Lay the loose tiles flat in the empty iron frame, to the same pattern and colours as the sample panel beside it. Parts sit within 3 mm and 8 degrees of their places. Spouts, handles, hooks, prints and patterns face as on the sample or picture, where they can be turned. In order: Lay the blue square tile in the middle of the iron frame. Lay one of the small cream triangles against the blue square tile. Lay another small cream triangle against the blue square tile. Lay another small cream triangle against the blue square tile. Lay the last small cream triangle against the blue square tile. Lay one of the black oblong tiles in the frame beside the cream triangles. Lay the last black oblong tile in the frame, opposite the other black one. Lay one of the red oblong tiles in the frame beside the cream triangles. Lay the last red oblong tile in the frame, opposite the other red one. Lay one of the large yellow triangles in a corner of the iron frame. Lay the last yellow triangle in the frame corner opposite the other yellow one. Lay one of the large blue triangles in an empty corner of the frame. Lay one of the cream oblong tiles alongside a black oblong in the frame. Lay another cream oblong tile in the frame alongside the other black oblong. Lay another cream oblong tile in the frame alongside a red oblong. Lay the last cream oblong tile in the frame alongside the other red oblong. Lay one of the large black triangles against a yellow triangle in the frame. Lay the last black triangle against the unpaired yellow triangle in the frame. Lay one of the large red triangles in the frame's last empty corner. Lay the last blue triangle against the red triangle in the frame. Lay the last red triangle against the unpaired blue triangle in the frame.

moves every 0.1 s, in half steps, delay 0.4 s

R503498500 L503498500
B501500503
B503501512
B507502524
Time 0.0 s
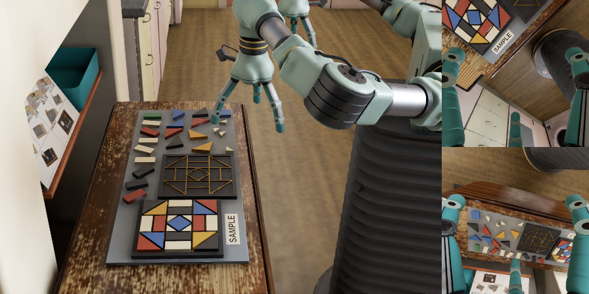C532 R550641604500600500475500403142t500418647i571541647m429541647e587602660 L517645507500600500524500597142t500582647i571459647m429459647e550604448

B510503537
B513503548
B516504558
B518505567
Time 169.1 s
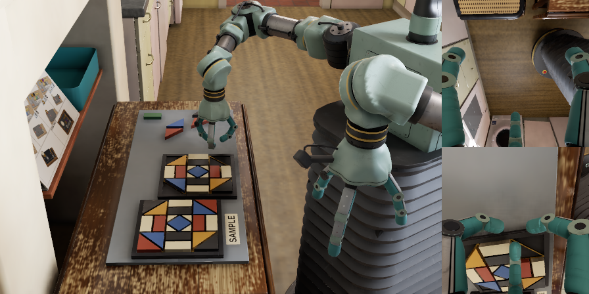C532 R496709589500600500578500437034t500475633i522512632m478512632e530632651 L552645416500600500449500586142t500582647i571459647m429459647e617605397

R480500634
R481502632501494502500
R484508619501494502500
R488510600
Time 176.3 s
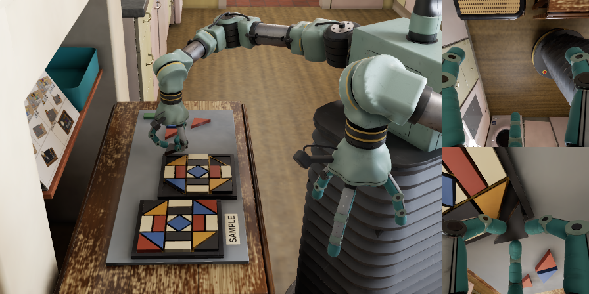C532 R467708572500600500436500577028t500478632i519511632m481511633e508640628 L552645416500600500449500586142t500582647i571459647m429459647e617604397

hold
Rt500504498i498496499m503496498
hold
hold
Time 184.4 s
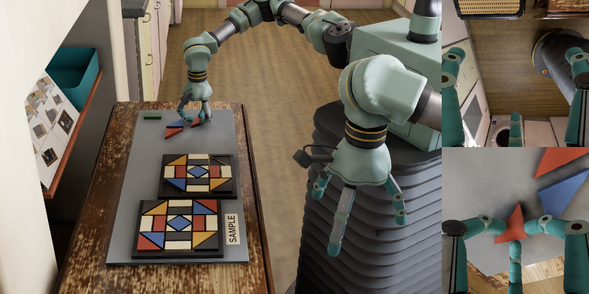C532 R483715629500600500441500581028t500478632i519511632m481511633e541626658 L552645416500600500449500586142t500582647i571459647m429459647e617604397

R526466427500550500500
R536468406500564500500
R542474387500576500500
R546484379500582500500i496496498m504496498
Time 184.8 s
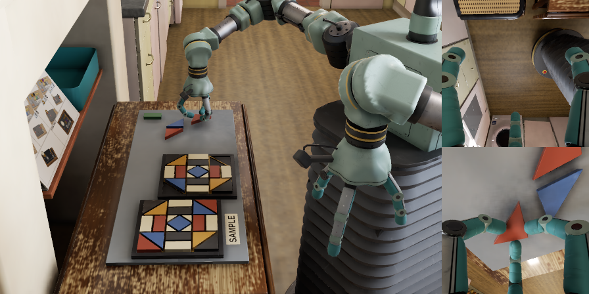C532 R485710625500600499449501586028t500478632i519511632m481511633e542626658 L552645416500600500449500586142t500582647i571459647m429459647e617604397

R546492376500586500500
R546498376500586500500
R546502376500586500500
R546506379500584500500
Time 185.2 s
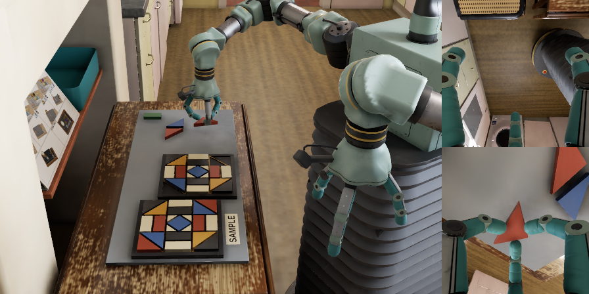C532 R491706607500600500489500599028t500478632i519511632m481511633e538627656 L552645416500600500449500586142t500582647i571459647m429459647e617604397

R543510391499578498500e424536439
R535512408499566498500e434528442
R525512435500548500500
R518510460500530500500
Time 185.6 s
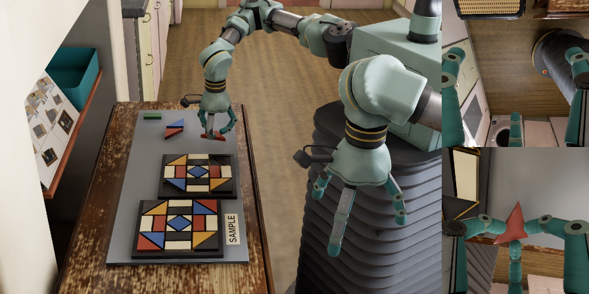C532 R499707585500600500540500592028t500477633i519511633m481511633e526634649 L552645416500600500449500586142t500582647i571459647m429459647e617604397

R509504481
hold
hold
hold
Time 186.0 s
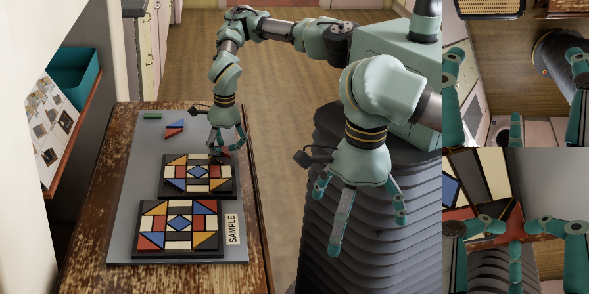C532 R504709572500600500568500573028t500477633i519511633m481511633e517638640 L552645416500600500449500586142t500582647i571459647m429459647e617604397

R502504499
R502508499
R502514499
R503516500
R503514500
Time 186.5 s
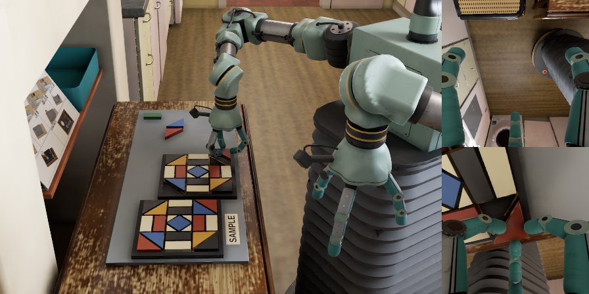C532 R504710571500600500569500572028t500477633i519511633m481511633e516638639 L552645416500600500449500586142t500582647i571459647m429459647e617604397

R503510500
R500504500
hold
hold
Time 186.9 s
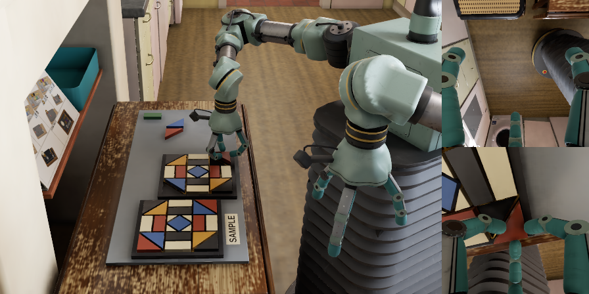C532 R505713571500600500569500572028t500477633i519511633m481511633e516640639 L552645416500600500449500586142t500582647i571459647m429459647e617604397

R503498500
hold
Rt500503499i498497498m502497498
Rt500501499i499499499m501499499
Rt500499500i501500500m499500500
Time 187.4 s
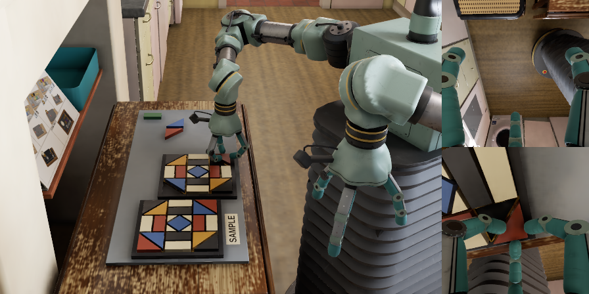C532 R504714571500600500569500572028t500477633i519511633m481511633e516640639 L552645416500600500449500586142t500582647i571459647m429459647e617604397

Rt500498500i502501500m498501500
Rt500497500i503502500m497502500
Rt500498500
hold
hold
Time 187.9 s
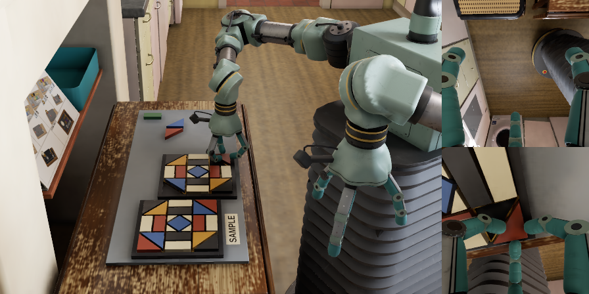C532 R504714571500600500569500572029t500477633i520511633m481511633e516640639 L552645416500600500449500586142t500582647i571459647m429459647e617604397

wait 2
R502494499
R502490499
R502486499
R503484500
R503484500
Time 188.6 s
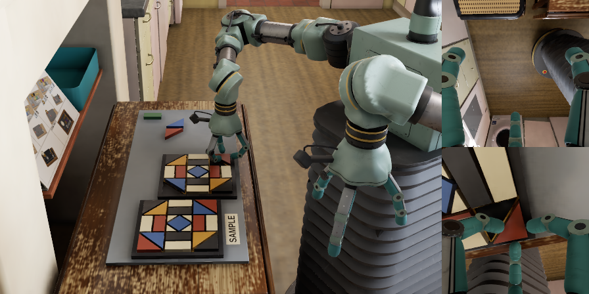C532 R504714571500600500569500572035t500475633i522513633m478512633e516640639 L552645416500600500449500586142t500582647i571459647m429459647e617604397

hold
hold
hold
R500488503t500497500i503502500m497502500
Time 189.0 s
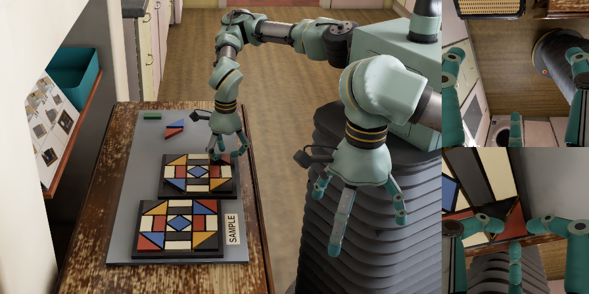C532 R504711571500600500569500572035t500475633i522513633m478512633e516639639 L552645416500600500449500586142t500582647i571459647m429459647e617604397

R497480507t500492503i510506506m490506506
R486474522500498503500t500488507i510506507m489506507
R472478540500496503500
R452484567500492503500
R436492585501488502500t500496502
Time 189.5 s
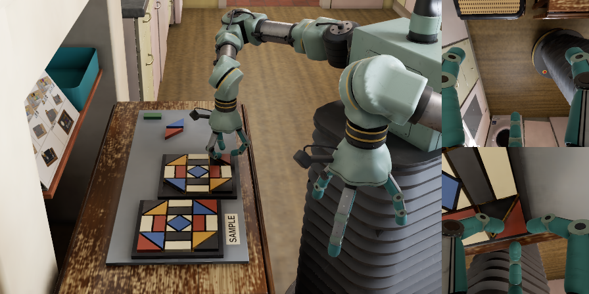C532 R504710571500600500569500572038t500473633i523513633m477513633e516638639 L552645416500600500449500586142t500582647i571459647m429459647e617604397

R423496602501484502500t500499500
R417498608502484503500
R417498611501484504500t500501499
R417498611501484504500
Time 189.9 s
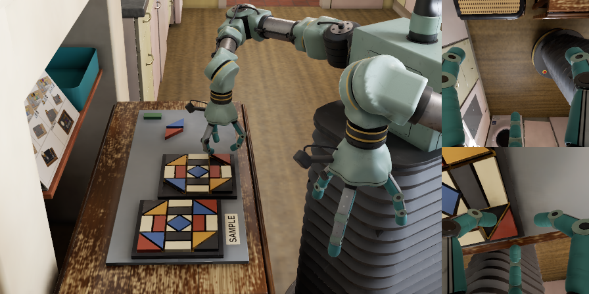C532 R498707579499600500567501574059t500462640i532519640m467518640e522635645 L552645416500600500449500586142t500582647i571459647m429459647e617604397

R417502611501484504500
R419506610501484504500
R426510600500486503500
R437510584500488503500
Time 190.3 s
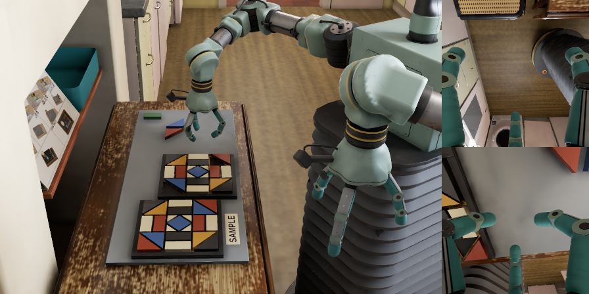C532 R483707598498600500559501581059t500462639i532519640m467519640e529632651 L552645416500600500449500586142t500582647i571459647m429459647e617604397

R457510557501490502500
R476508535
R490504514
hold
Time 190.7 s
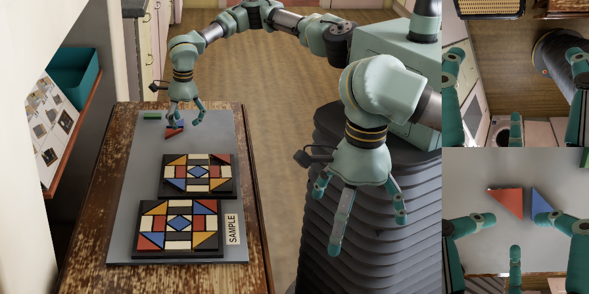C532 R469709617496600499552502586059t500462639i532519640m467519640e530631651 L552645416500600500449500586142t500582647i571459647m429459647e617604397

hold
hold
R502504499
R503508498
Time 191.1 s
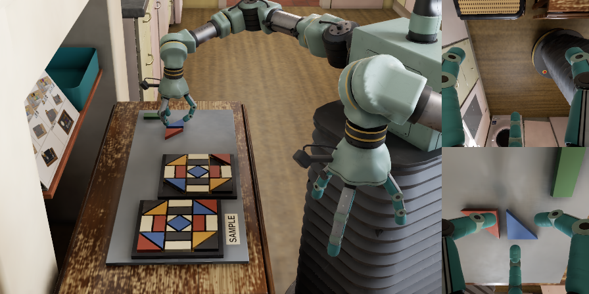C532 R464711623496600500549502587059t500462639i532519640m467519640e529632650 L552645416500600500449500586142t500582647i571459647m429459647e617604397

R503512498
R504508499
hold
R502500499
hold
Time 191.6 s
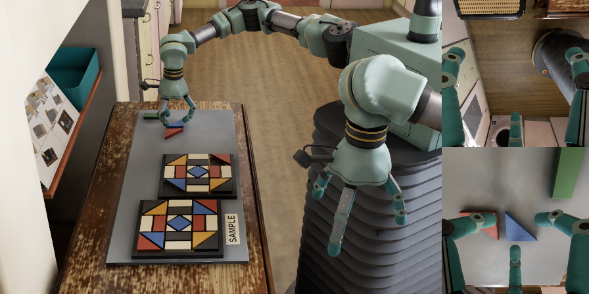C532 R464712623496600500549502587059t500462639i532519640m467519640e528633650 L552645416500600500449500586142t500582647i571459647m429459647e617604397

R497498500
R494496502
R490496503
R488496501
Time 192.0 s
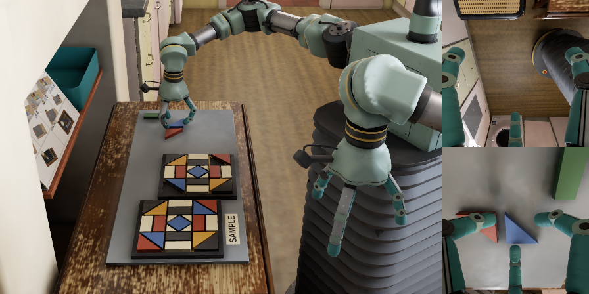C532 R464713623496600500549502587059t500462639i532519640m467519640e528633650 L552645416500600500449500586142t500582647i571459647m429459647e617604397

R491496501
hold
R500496500
hold
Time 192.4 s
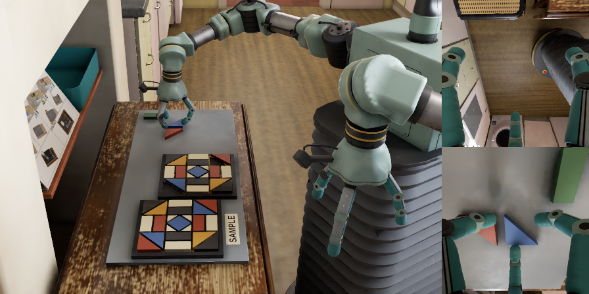C532 R462713623496600500549502587059t500462639i532519640m467519640e527633649 L552645416500600500449500586142t500582647i571459647m429459647e617604397

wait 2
R503488500
R503480500
R504476499
R506480498
R506490498
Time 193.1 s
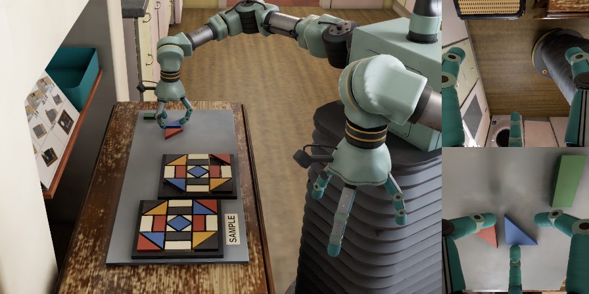C532 R461713623496600500549502587059t500462639i532519640m467519640e526634649 L552645416500600500449500586142t500582647i571459647m429459647e617604397

R503498498
R503502498
hold
hold
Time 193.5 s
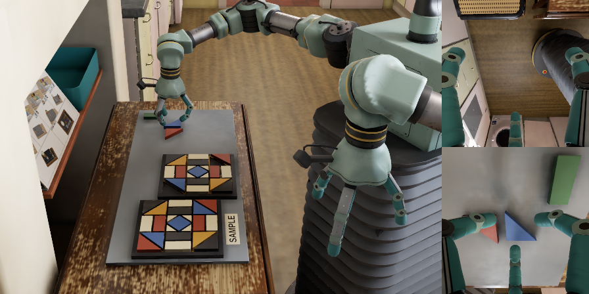C532 R461710623496600500549502587059t500462639i532519640m467519640e527633649 L552645416500600500449500586142t500582647i571459647m429459647e617604397

hold
R502502499
R502508499
R502512499
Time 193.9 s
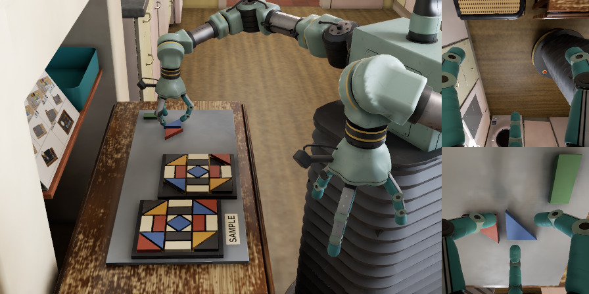C532 R462711623496600500549502587059t500462639i532519640m467519640e527633649 L552645416500600500449500586142t500582647i571459647m429459647e617604397

R503510500
hold
R504500499
R502498499
R500498500
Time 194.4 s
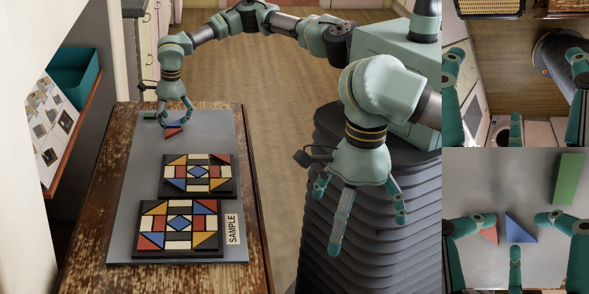C532 R461713623496600500549502587059t500462639i532519640m467519640e527633649 L552645416500600500449500586142t500582647i571459647m429459647e617604397

R496498501
R493496500
R491496501
R493496500
R496496501
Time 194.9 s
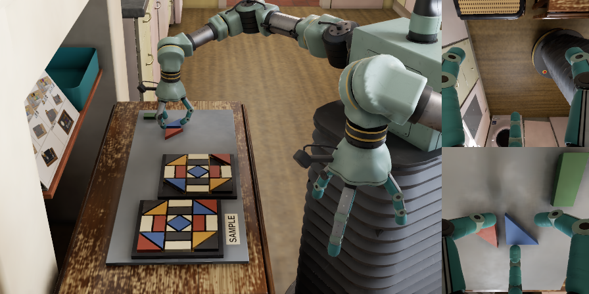C532 R461713623496600500549502587059t500462639i532519640m467519640e526634649 L552645416500600500449500586142t500582647i571459647m429459647e617604397

hold
hold
hold
R510498500500488500500t500502498i497498495m504498495
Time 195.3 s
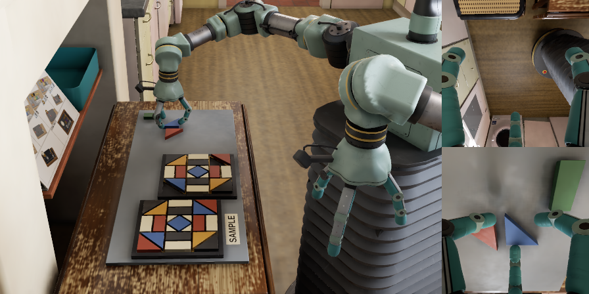C532 R460713623496600500549502587059t500462639i532519640m467519640e525634648 L552645416500600500449500586142t500582647i571459647m429459647e617604397

R517498500500478500500t500512493i490494493m510494493
R523500501500470500500m510495494
R522498499500472500500i497498497m503499497
R520500500502474499500i497498499m503499499
R516500501500480497500t500496504i497498498m503498498
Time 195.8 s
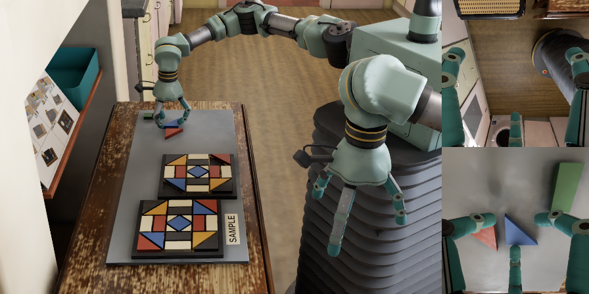C532 R460713623496600500546502589055t500464638i530518637m469517637e526634648 L552645416500600500449500586142t500582647i571459647m429459647e617604397

R512500499500484497500t500494505i494497497m506496497
R507500500500490497500t500495501i499500500m501499500
R506500498t500501497
R504504499500498497500t500507496i501501501m499501501
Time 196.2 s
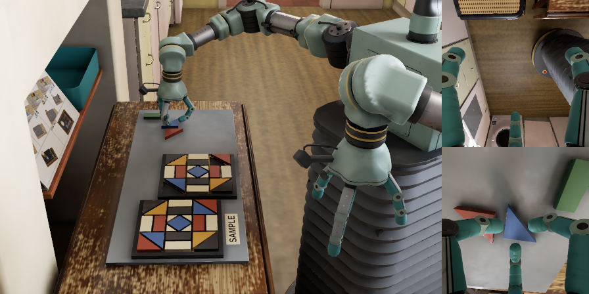C532 R463714623496600499530502595038t500474633i524513633m476514633e528633650 L552645416500600500449500586142t500582647i571459647m429459647e617604397

R504506499500500497500t500506498i501500501
R502506499
R502504499
hold
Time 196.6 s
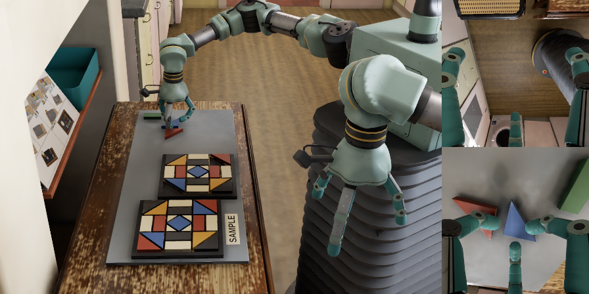C532 R464714623498600499524501597037t500470634i521512632m478512632e528633650 L552645416500600500449500586142t500582647i571459647m429459647e617604397

hold
R503498500502500499500t500503500i496498500m503498500
Rt500504500i495498500m504498500
Rt500504500i495498500m504498500
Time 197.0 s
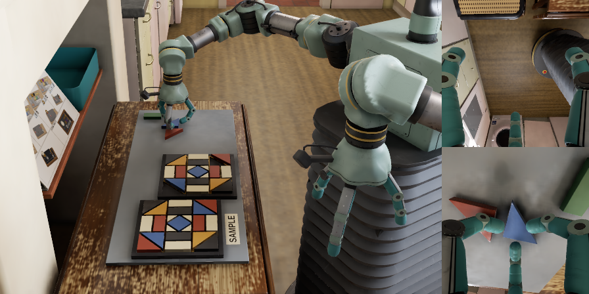C532 R464716623499600499524501597034t500475633i522512633m479513632e527634649 L552645416500600500449500586142t500582647i571459647m429459647e617604397

Rt500499500i500500499m504498500
Rt500500499i498498498m501499499
Rt500502498i495496497m504497497
Rt500502499i496497498m503499498
hold
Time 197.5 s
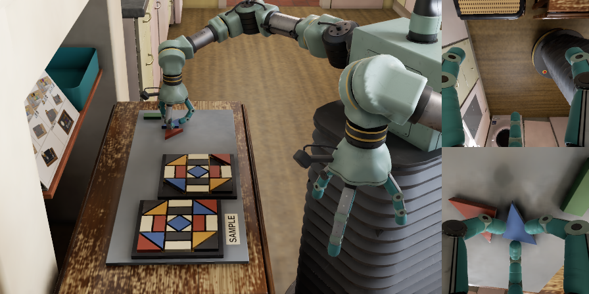C532 R464716623500600500524500597029t500478633i519512633m481511633e527634649 L552645416500600500449500586142t500582647i571459647m429459647e617604397

hold
R502494499
R502488499m503499498
R503478498500502500500
R507470493500506500500i496498498
R515466480498516501500
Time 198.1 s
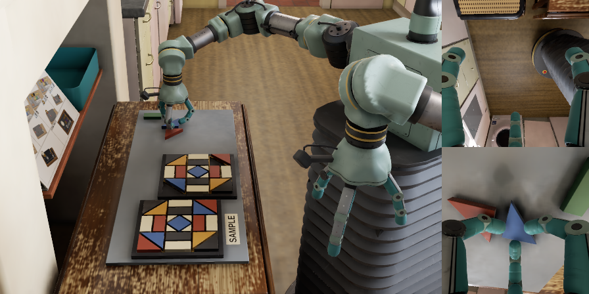C532 R464716623500600500524500597028t500477632i519511632m482510632e527634649 L552645416500600500449500586142t500582647i571459647m429459647e617604397

R524464461498528501500t500503498
R535464436500546500500i495498498
R546466416500562500500
R555474402500574500500m503498498
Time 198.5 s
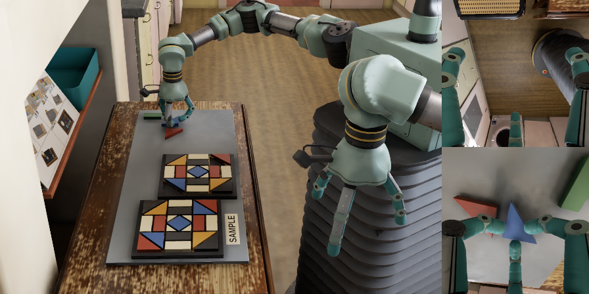C532 R465713623500600500526500597028t500477633i519511633m482510632e527633649 L552645416500600500449500586142t500582647i571459647m429459647e617604397

R559484397500578500500i495497497m504498498
R562492394500580500500
R561496393499582498500
R561496393499582498500e460514467
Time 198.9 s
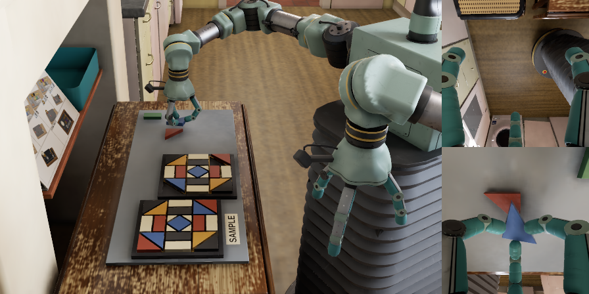C532 R472707609499600500558501582028t500477632i519511633m481511632e528632650 L552645416500600500449500586142t500582647i571459647m429459647e617604397

R561498393499582498500e454518459
R559500394500582500500e448518451
R559506397500582500500
R553508406500574500500
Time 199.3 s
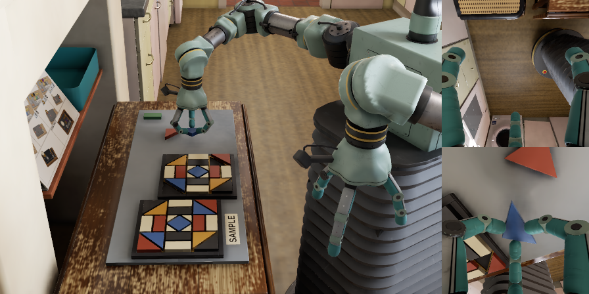C532 R483706590500600500590500544028t500477632i519511633m481511632e524634647 L552645416500600500449500586142t500582647i571459647m429459647e617604397

R546512420500562500500
R534512444499544498500
R522510465499528498500
R511504485
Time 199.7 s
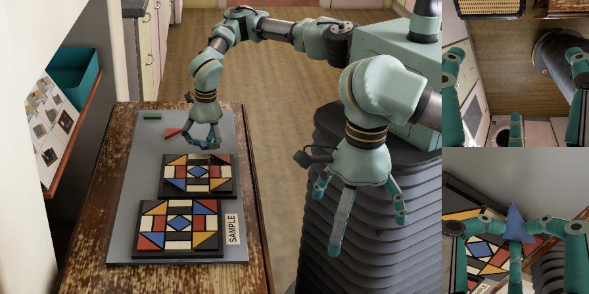C532 R493707572499600500600501497028t500477632i519511633m481511632e515638638 L552645416500600500449500586142t500582647i571459647m429459647e617604397

R505500494
hold
hold
hold
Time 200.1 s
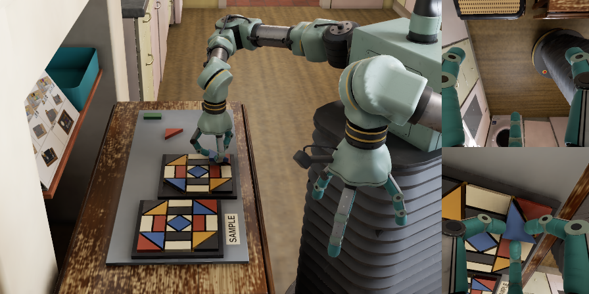C532 R498709564500600500597500476028t500477632i519511633m481511632e511642632 L552645416500600500449500586142t500582647i571459647m429459647e617604397

R503502500
R503506500
R506512501
R503514500
R503514500
R500510500
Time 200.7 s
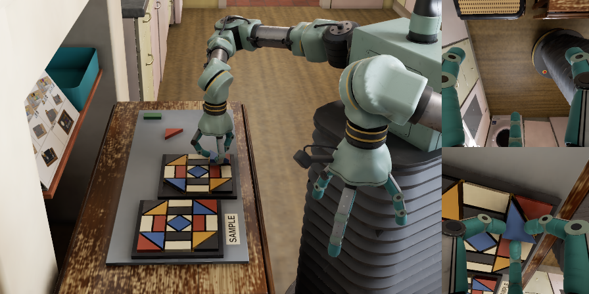C532 R498710563500600500597500476028t500477632i519511633m481511632e511642632 L552645416500600500449500586142t500582647i571459647m429459647e617604397

R503504500
R503500500t500503499i494497496
hold
hold
